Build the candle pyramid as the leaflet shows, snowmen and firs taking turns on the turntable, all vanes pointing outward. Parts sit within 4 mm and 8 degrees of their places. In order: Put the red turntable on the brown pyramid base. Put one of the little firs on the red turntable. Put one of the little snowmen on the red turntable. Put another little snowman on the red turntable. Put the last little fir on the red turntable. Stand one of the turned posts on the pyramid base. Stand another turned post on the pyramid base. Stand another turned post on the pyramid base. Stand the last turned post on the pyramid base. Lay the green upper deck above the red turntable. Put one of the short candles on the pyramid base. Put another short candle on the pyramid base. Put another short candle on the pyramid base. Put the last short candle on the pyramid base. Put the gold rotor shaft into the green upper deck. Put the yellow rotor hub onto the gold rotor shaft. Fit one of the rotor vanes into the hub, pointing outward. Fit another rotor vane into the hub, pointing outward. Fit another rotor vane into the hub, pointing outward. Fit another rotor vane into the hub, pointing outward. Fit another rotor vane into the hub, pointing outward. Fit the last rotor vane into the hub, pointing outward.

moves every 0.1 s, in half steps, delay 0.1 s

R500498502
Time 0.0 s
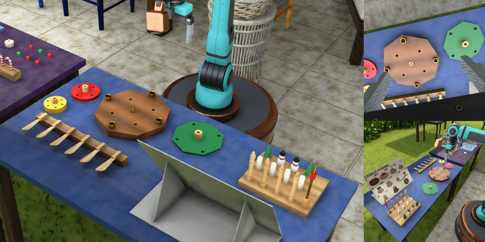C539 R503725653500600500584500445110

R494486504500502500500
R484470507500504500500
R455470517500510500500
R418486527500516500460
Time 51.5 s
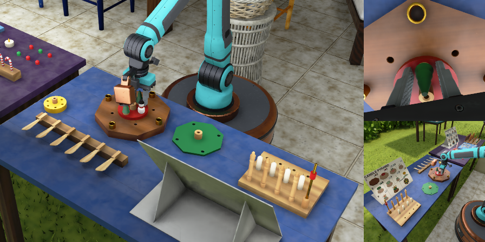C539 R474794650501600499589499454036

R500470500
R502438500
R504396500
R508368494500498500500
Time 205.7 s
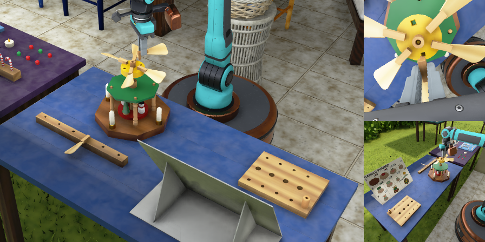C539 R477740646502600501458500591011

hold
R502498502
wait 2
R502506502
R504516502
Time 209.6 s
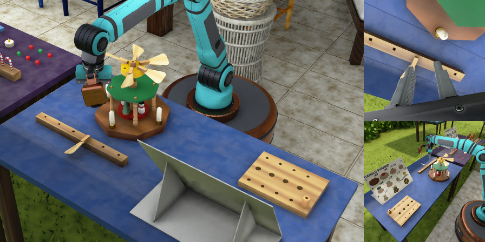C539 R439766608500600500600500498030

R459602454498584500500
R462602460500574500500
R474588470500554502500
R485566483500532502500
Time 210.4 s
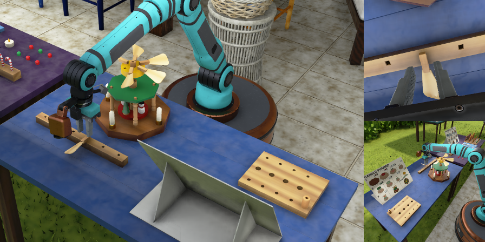C539 R430791599500600500582500443030

hold
R502514500
R502530500
R502538500
R500534500
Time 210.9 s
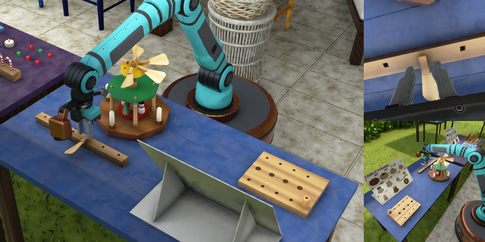C539 R430794599500600500582500443030

R500520502
R502508502500500500470
R502500502
hold
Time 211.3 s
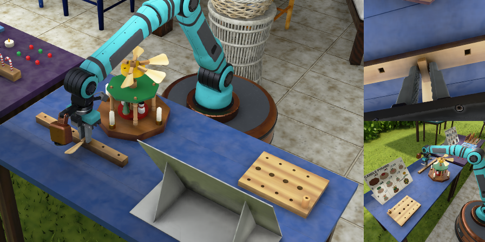C539 R430798599500600500582500443011

hold
R502494502
R502480502
R502458502
R506424508498502500500
R513396517500506500500
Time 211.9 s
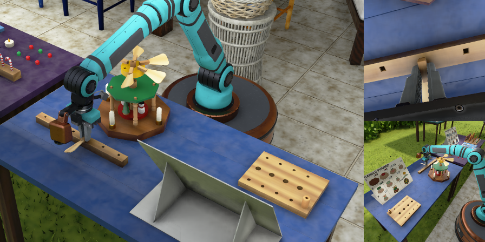C539 R430794599500600500582500443011

R526372536500514500500
R539360552500520500500
R548356567500526500500
R556358575500530500500
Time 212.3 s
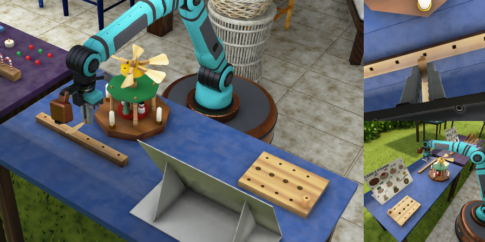C539 R435773605500600500577500437011

R560364579500532500500
R563370584500532500500
R567376590500534502500
R571388594500534502500
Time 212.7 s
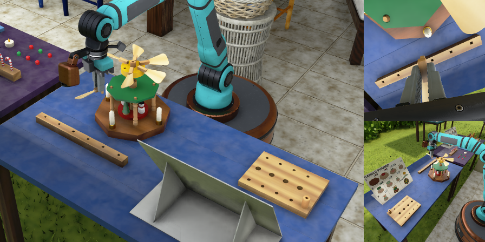C539 R443753617499600499566500425011

R573420594498534502500
R567458586498532502500
R550498565500524500500
R530522542500516500500
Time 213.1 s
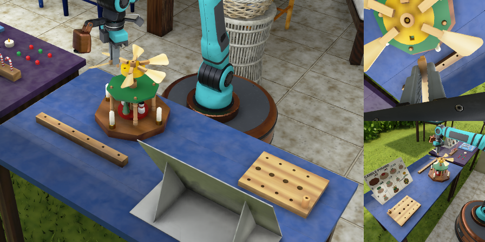C539 R457738634498600498547499412011

R513524519
R506512508
R504500504
hold
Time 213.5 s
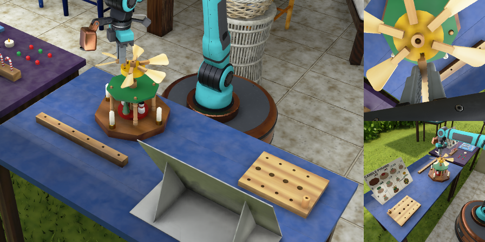C539 R459742637498600499543500410011

hold
hold
R500506502500502500500
R500516502502504500500
R500524502
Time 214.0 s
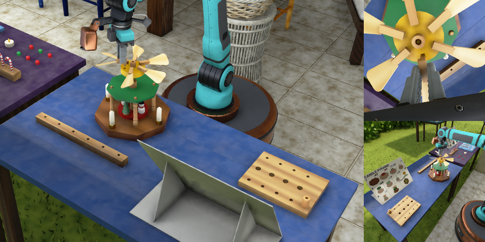C539 R459742637498600499543500410011

R502526502
R502524502500498500500
R502522500
hold
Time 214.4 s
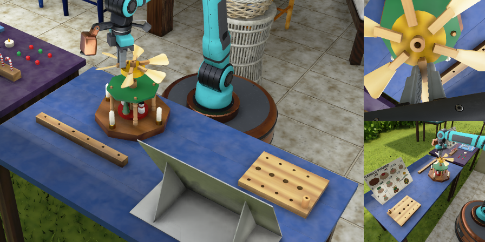C539 R459746637498600500542500409011

hold
R502500502
hold
hold
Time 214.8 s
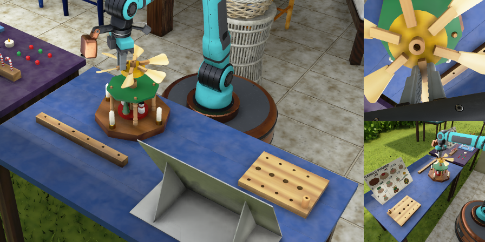C539 R459748637498600499542500409011

hold
R500498502500498500511
hold
hold
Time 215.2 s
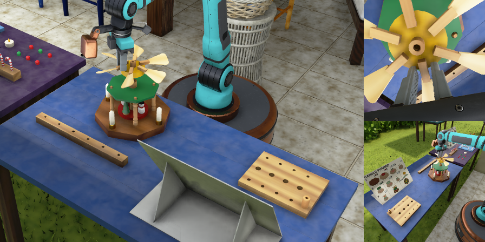C539 R459748637498600499543500410022

hold
R502482502
R504456502
R513420517
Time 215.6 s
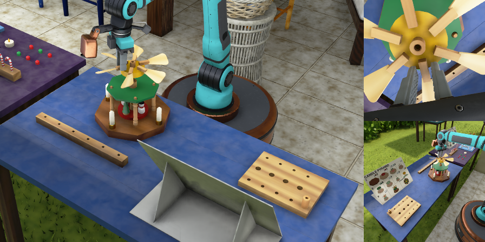C539 R459746637498600499543500410022

R528390542
R546374571
R561376594
R570402604500500498538
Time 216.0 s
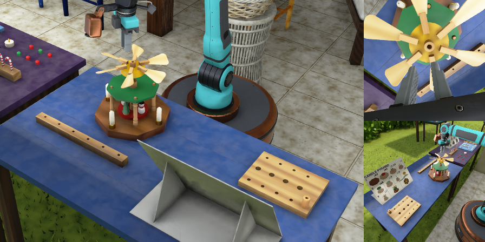C539 R464729645498600499543500410022

R572440608502500496500
R561482592
R542514564
R524526535
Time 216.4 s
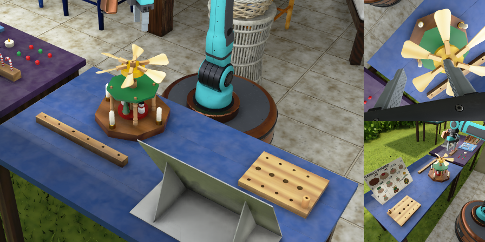C539 R475720662499600500543500410060

R511520515
hold
hold
hold
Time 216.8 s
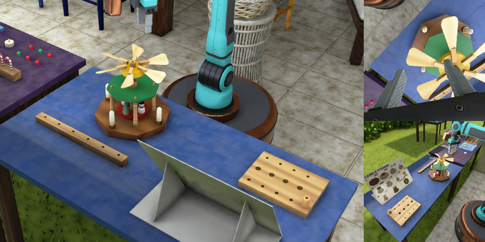C539 R477723665500600500543500410060

hold
hold
hold
hold
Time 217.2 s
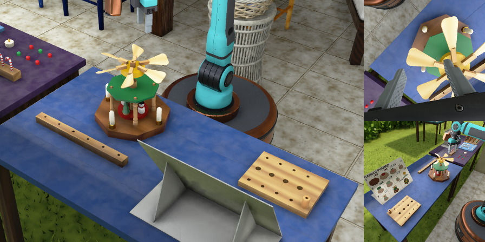C539 R477723665500600500543500410060

hold
hold
hold
hold
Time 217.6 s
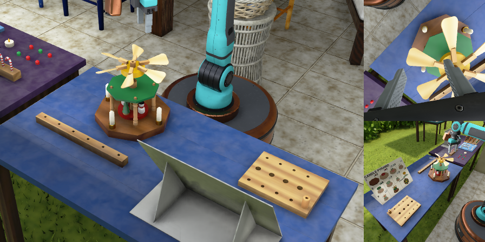C539 R477723665500600500543500410060

done
